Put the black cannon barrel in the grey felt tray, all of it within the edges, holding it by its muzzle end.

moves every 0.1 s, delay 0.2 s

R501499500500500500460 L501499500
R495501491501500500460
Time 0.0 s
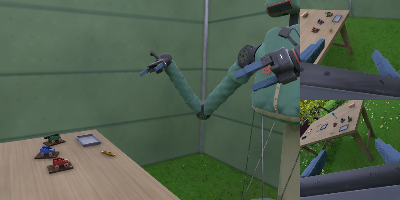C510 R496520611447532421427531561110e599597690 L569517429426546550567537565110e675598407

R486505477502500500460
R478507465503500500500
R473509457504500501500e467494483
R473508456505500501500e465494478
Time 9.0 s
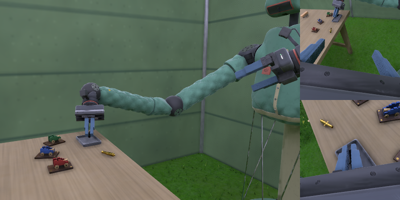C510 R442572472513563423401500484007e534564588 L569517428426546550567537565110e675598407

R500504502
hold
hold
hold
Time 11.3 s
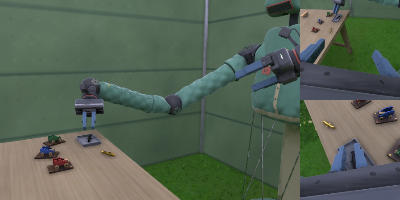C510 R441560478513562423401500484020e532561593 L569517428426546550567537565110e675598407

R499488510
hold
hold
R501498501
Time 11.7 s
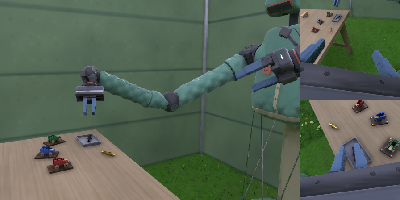C510 R440553484512562423401500484020e531560596 L569517428426546550567537565110e675598407

hold
hold
hold
hold
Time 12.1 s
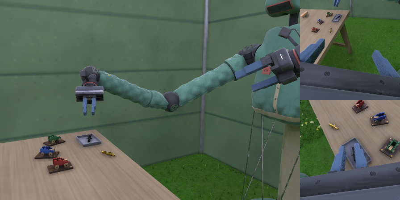C510 R440553484513562423401500484020e531559596 L569517428426546550567537565110e675598407

hold
R501498501
hold
hold
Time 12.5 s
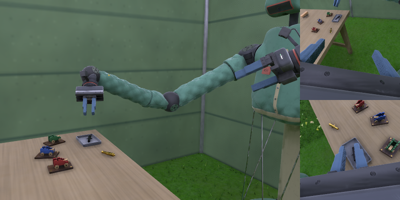C510 R440553484513562423401500484020e531560596 L569517428426546550567537565110e675598407

hold
hold
hold
hold
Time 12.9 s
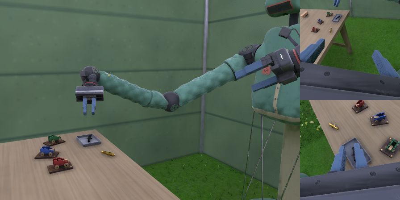C510 R440553484513562423401500484020e531559596 L569517428426546550567537565110e675598407

done
